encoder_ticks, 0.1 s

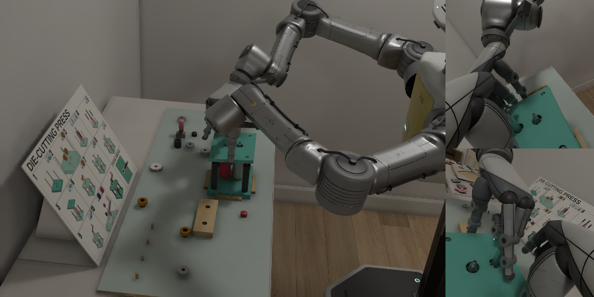R joints 91 48 -86 110 62 -36 59, 660 57 146, 2 27 -96, 72 66 20, 69, tips 9 -7 134, 16 109 135, 7 47 80, -11 44 72. L joints 75 63 -59 101 127 -54 -34, 626 114 152, -7 -29 -96, -15 95 -27, 75, tips 8 14 132, 16 -109 135, 6 -47 80, -11 -44 72. Torso joints 586. Base. Camera 561 1493 958, 6 -86 -51, -99 -10 5
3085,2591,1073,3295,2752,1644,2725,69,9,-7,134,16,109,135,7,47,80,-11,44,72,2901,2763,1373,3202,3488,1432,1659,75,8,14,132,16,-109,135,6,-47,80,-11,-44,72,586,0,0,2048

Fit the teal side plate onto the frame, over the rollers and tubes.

3080,2581,1076,3288,2758,1642,2740,54,13,16,137,16,108,135,7,47,81,-11,44,72,2898,2750,1372,3189,3496,1426,1664,61,13,-18,137,16,-108,135,6,-47,80,-11,-44,72,586,0,0,2048
